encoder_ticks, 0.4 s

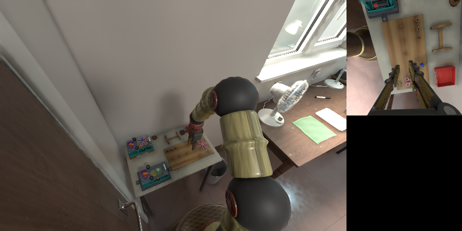R joints 5 18 37 95 1 30 79, 549 -38 109, -1 1 -100, 99 10 -1, 28. Torso joints 267. Camera 56 177 978, 66 -12 -74, -17 -99 0
2099,2254,2464,3134,2060,2391,2946,28,267

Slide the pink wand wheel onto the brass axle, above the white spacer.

2184,2341,2449,3046,2043,2403,2798,28,267
